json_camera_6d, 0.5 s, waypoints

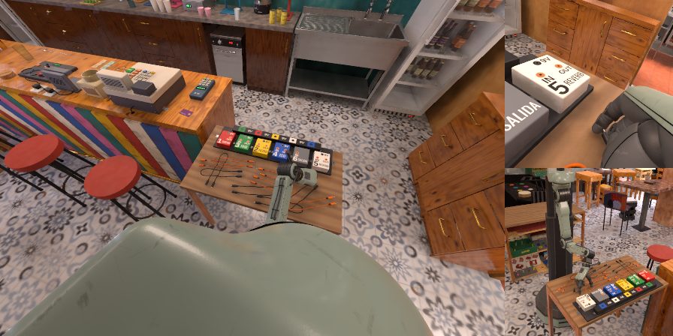R 274 54 922, 2 23 97, 100 8 -4, 69, tips 21 -4 148, 19 117 149, 8 52 89, -14 49 79. Base. Head 38 57. Camera 816, 0 -55 -83
{"arm": {"position": [0.274, 0.054, 0.922], "rotation": [0.085, -0.970, 0.229, 0.996, 0.078, -0.041], "gripper": 0.069, "thumb": [0.021, -0.004, 0.148], "index": [0.019, 0.117, 0.149], "middle": [0.008, 0.052, 0.089], "ring": [-0.014, 0.049, 0.079]}, "base": [0.000, 0.000, 0.000], "head": [0.655, 0.988]}

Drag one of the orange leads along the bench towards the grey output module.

{"arm": {"position": [0.273, 0.053, 0.921], "rotation": [0.084, -0.969, 0.231, 0.996, 0.076, -0.044], "gripper": 0.036, "thumb": [0.020, 0.020, 0.149], "index": [0.020, 0.095, 0.151], "middle": [0.008, 0.052, 0.084], "ring": [-0.014, 0.049, 0.075]}, "base": [0.000, 0.000, 0.000], "head": [0.653, 0.988]}
